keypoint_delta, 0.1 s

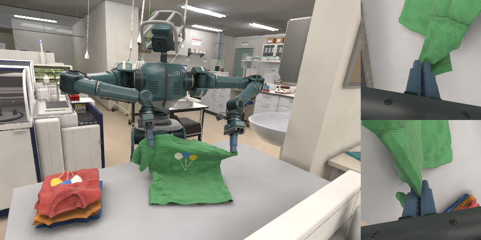R -102 342 798, 22 88 -43, 10 -46 -88, 3. L 256 353 815, -5 85 -52, -21 50 84, 3. Base. Camera 1292, 2 27 96, 100 -6 0

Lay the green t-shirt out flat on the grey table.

R497517516500502506501498498 L499515515500499498497504505 B500500500
